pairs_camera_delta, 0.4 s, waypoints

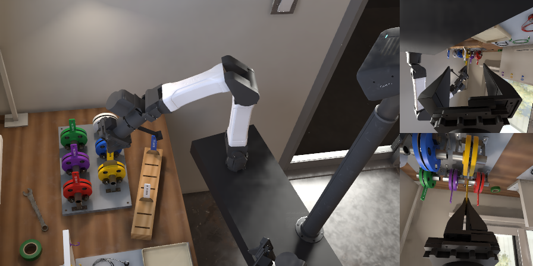R -273 53 1454, -73 52 44, 22 79 -58, 2. L 123 366 1321, -73 -25 64, -60 68 -42, 75. Camera 1384, 13 -62 -77

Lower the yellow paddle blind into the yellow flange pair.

R: position x=+0 y=+25 z=+35 rotation rx=-0.5 ry=+1.8 rz=-0.5 grip=-2 | L: position x=+0 y=+0 z=+0
